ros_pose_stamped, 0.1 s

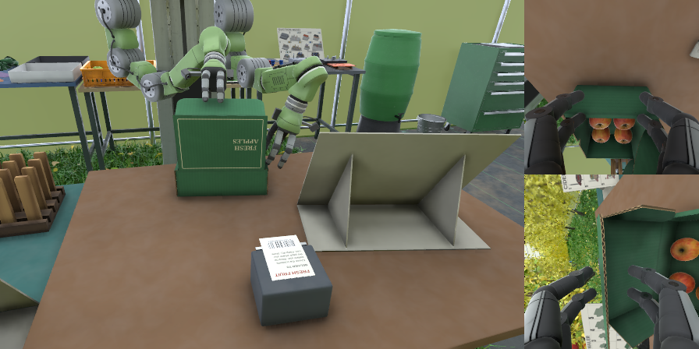R 543 148 245, 85 1 -52, -52 -1 -85, 49, tips 18 -33 146, 18 31 146, -18 31 146, -18 -31 147. L 494 314 88, 1 -35 -94, 100 2 0, 78, tips 19 47 146, 18 -47 147, -18 -47 147, -18 48 147. Base. Camera 1396 203 486, -89 8 -45, 7 100 3
right_pose: {position: {x: 0.5432, y: 0.1479, z: 0.2454}, orientation: {x: -0.622, y: 0.612, z: -0.344, w: 0.348}}
right_gripper: {position: 0.0486}
right_thumb: {thumb_x: 0.0184, thumb_y: -0.0334, thumb_z: 0.1461}
right_index: {index_x: 0.0184, index_y: 0.0312, index_z: 0.1464}
right_middle: {middle_x: -0.0184, middle_y: 0.0311, middle_z: 0.1461}
right_ring: {ring_x: -0.0184, ring_y: -0.0315, ring_z: 0.1465}
left_pose: {position: {x: 0.4937, y: 0.3144, z: 0.0878}, orientation: {x: 0.689, y: 0.702, z: -0.124, w: 0.129}}
left_gripper: {position: 0.0781}
left_thumb: {thumb_x: 0.0188, thumb_y: 0.0470, thumb_z: 0.1463}
left_index: {index_x: 0.0184, index_y: -0.0471, index_z: 0.1466}
left_middle: {middle_x: -0.0184, middle_y: -0.0475, middle_z: 0.1466}
left_ring: {ring_x: -0.0184, ring_y: 0.0481, ring_z: 0.1468}
base: {forward: 0.0000, left: 0.0000, turn_left: 0.000}

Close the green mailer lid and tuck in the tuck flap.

right_pose: {position: {x: 0.5614, y: 0.1482, z: 0.2392}, orientation: {x: -0.643, y: 0.633, z: -0.302, w: 0.307}}
right_gripper: {position: 0.0840}
right_thumb: {thumb_x: 0.0184, thumb_y: -0.0534, thumb_z: 0.1461}
right_index: {index_x: 0.0184, index_y: 0.0522, index_z: 0.1464}
right_middle: {middle_x: -0.0184, middle_y: 0.0521, middle_z: 0.1461}
right_ring: {ring_x: -0.0184, ring_y: -0.0515, ring_z: 0.1465}
left_pose: {position: {x: 0.4931, y: 0.3131, z: 0.0808}, orientation: {x: 0.689, y: 0.703, z: -0.122, w: 0.125}}
left_gripper: {position: 0.0784}
left_thumb: {thumb_x: 0.0188, thumb_y: 0.0472, thumb_z: 0.1463}
left_index: {index_x: 0.0184, index_y: -0.0472, index_z: 0.1465}
left_middle: {middle_x: -0.0184, middle_y: -0.0461, middle_z: 0.1473}
left_ring: {ring_x: -0.0184, ring_y: 0.0509, ring_z: 0.1472}
base: {forward: 0.0001, left: -0.0001, turn_left: 0.000}
